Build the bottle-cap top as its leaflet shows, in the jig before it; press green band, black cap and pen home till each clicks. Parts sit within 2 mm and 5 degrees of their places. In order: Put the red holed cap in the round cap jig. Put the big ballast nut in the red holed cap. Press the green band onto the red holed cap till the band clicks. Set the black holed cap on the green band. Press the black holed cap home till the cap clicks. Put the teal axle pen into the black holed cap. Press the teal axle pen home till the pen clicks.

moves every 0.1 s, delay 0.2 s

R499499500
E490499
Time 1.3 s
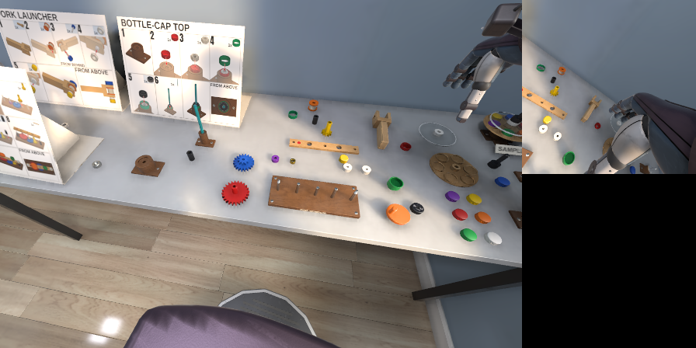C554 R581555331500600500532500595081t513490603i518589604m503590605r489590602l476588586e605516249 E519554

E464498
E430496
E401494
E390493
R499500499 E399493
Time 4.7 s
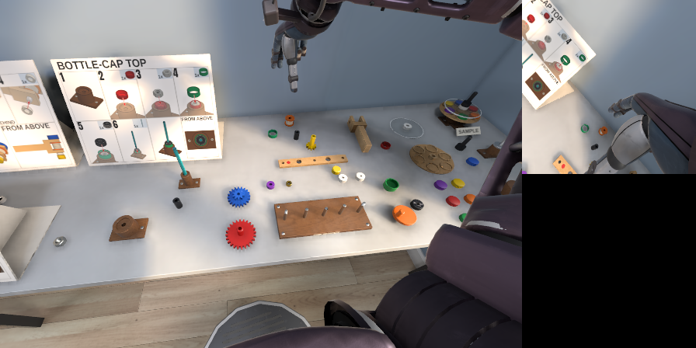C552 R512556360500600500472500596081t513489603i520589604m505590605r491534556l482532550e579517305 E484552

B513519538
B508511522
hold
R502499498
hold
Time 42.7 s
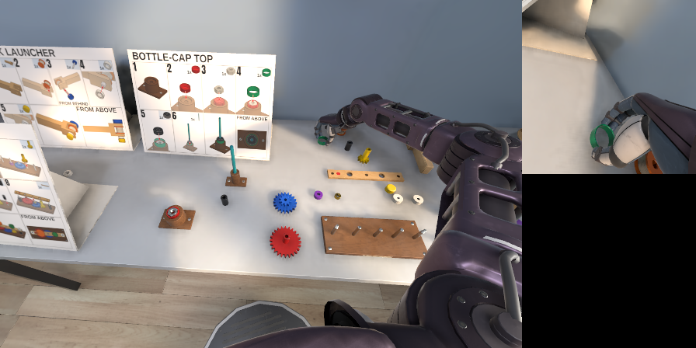C552 R552624389500600500454500589030t513517605i520559605m505560605r492535552l482534547e588564309 E484552

R467477460500499500500i499497500r500500499l500500499
R462486455499496500500
R460494453499492500500
R459496452499487501500t501506499i500497499
R460497452500484501500
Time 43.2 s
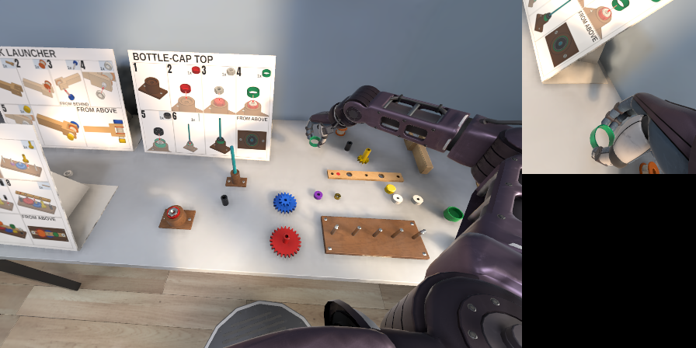C552 R535614369500600500448500585030t513517605i520559606m505560605r492534551l482534546e595560303 E484552

R460496452499483500500
R460497453499482500500
R458497453499481500500e495500506
R456497455499480500500e491499511
R454496458499480500500e484500517
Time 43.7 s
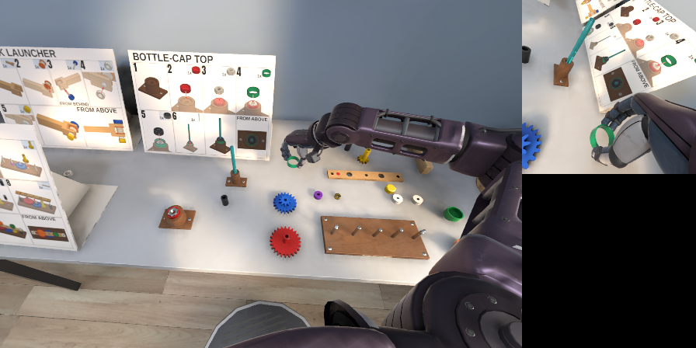C552 R518612348500600500427500569029t513517605i520559605m505560605r492534551l482534546e595560303 E484552

R451496462500480500500
R449497465500480501500
R447497469500480501500
R444497473499481500500
R443496478499482500500e452501529
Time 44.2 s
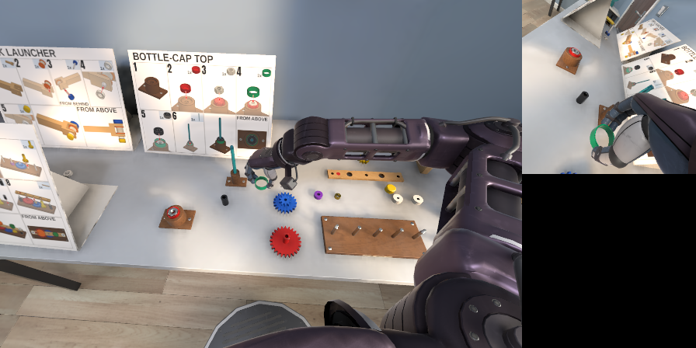C552 R492610328500600500407500537029t513517605i520559605m505560605r492534551l482534546e583562314 E484552

R442496481500482500500e448500526
R440496484500483501500e444498523
R440496487500485501500
R441498488500488500500
R443500488500492500500
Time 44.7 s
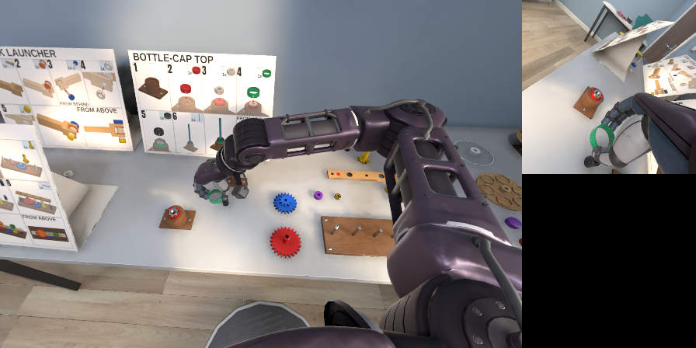C552 R467609321500600500401500512029t513517605i520559605m505560605r492534551l482534546e556562326 E484552

R451505490501496501500
R462510492
R478514495
R490513497
R497508499
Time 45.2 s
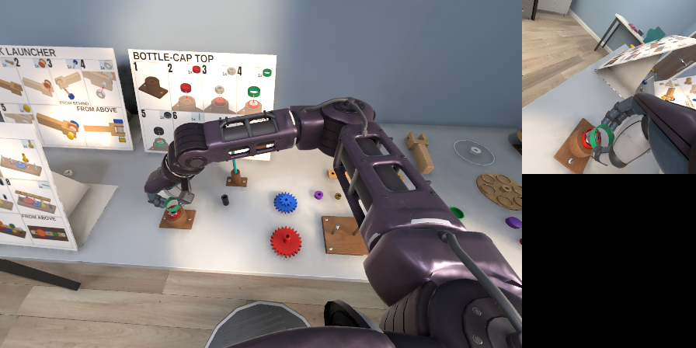C552 R445612317500600500400500504029t513517605i520559605m505560605r492534551l482534546e535565328 E484552

R500503499500500500500
hold
R500500499
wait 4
R499501500
hold
hold
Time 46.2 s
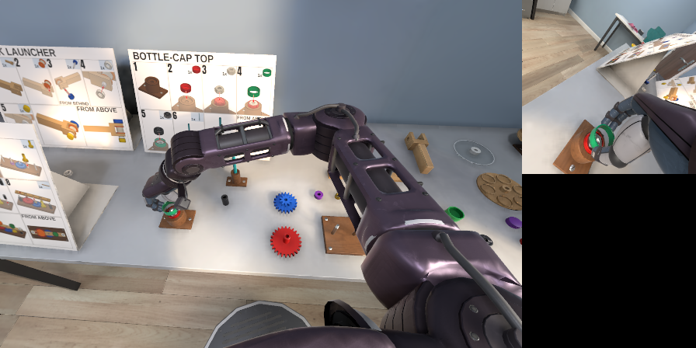C552 R445614317500600500400500504029t513517605i520559605m505560605r492534551l482534546e534566327 E484552

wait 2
R500502498
R500504498t499506499m500497500
R500506499
R500505499
R500504499
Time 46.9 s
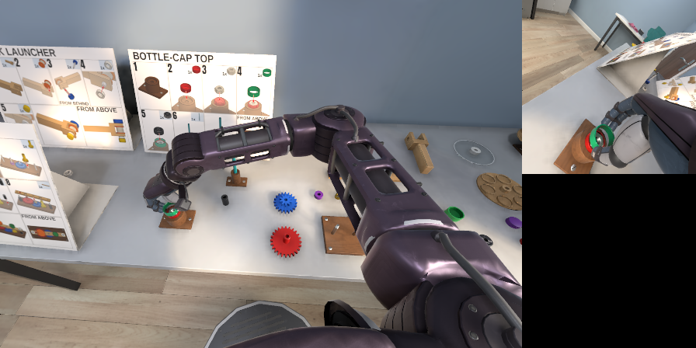C552 R445616317500600500400500504029t512518605i520559605m505560606r492534551l482534546e534567327 E484552

R500503499
R499503499
R499503499t501505499
R499503499
R500503499
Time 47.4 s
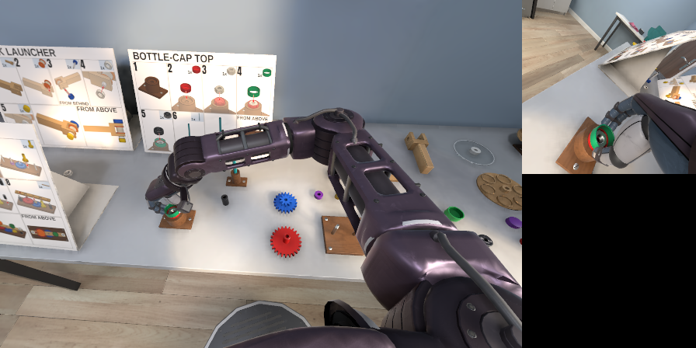C552 R445618317500600500400500504029t512517605i520559605m505560606r492534551l482534546e534569327 E484552

hold
hold
R499500499
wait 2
Rt502515497i499493499m500493498
Rt504528491i498487497m499487495
Rt505538483i497481494m499481492r500501498l500501499
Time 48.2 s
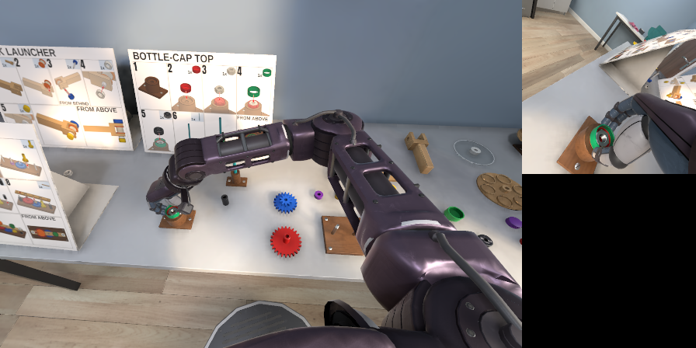C552 R445619317500600500400500504028t513518604i520558605m505559606r492534551l482534546e534569327 E484552

Ri497480493l500501498
Rt505538482i498478492m500480491
R499502499r500501498l500500498
R499503499t504537482
R500504499
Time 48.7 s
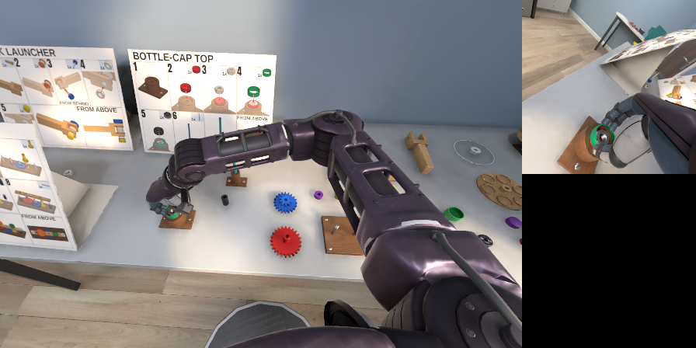C552 R445619317500600500400500504026t513520604i522558605m506559605r492535549l482535544e534569327 E484552

R500505499
R500507499
R499508499
R500509499
R500509499
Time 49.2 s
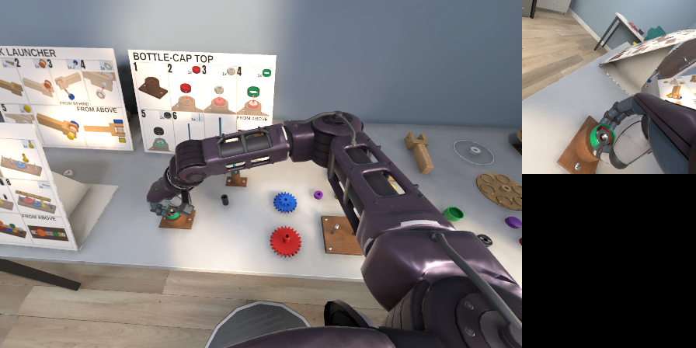C552 R444620317499600500400499504026t512519604i522557605m507558605r492536548l482535543e534570327 E484552

Rt507539482r500500499l500501500
hold
hold
R500504499t506533487i495484495m498484495
R500500499t504524493i497489497m498489497
Rt501508498i499496499m499496499
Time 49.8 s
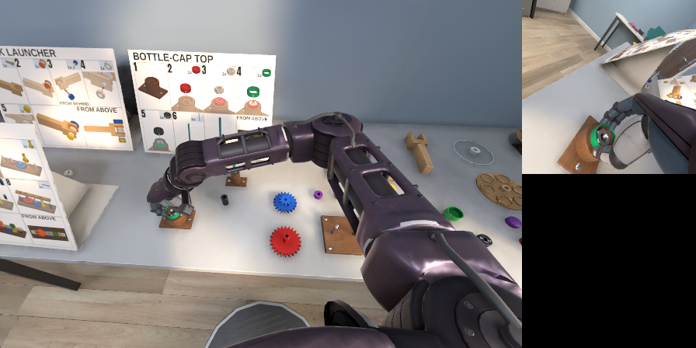C552 R444620317499600500400499504026t513519604i521557605m506558605r492536547l481535543e534570327 E484552

Rt499499500i501500500m501501500
Rt499497500i501502500m501503500
R500501499t499496500i501504500m501505500
Rt500493500i500509500m500509500r500499503l501498502
Rt500495500i499507500m499507500l501497503
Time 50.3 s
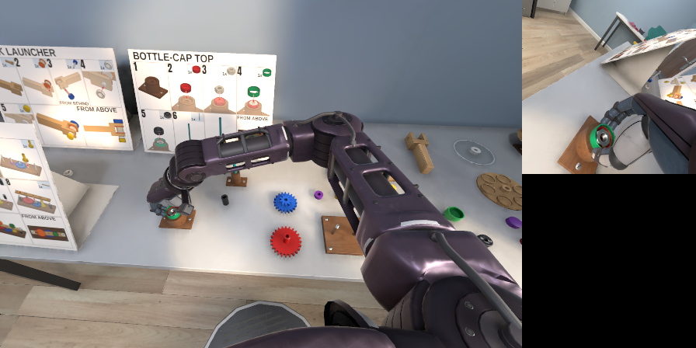C552 R445620317500600500400500504034t512515604i522561605m507562605r492536547l481535543e534570327 E484552

Rt500498500i498504500m499502500r500498506l500499503
Rt500501500m499499500r500499503l500499502
Rl500500502
Rr500500502
hold
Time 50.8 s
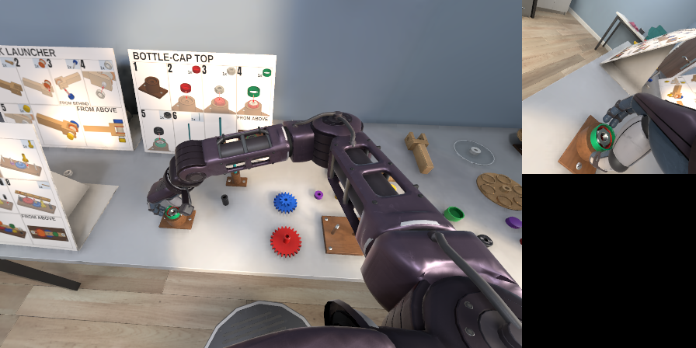C552 R445620317500600500400500504042t513512604i520566605m505566605r492534554l482533547e534570327 E484552

Rl500500501
Rr500500502l500500501
R500494500l500500501
R502483500l500500501e504485503
R512475503l501500502e514480504
R527474507
R539480510
R544488512
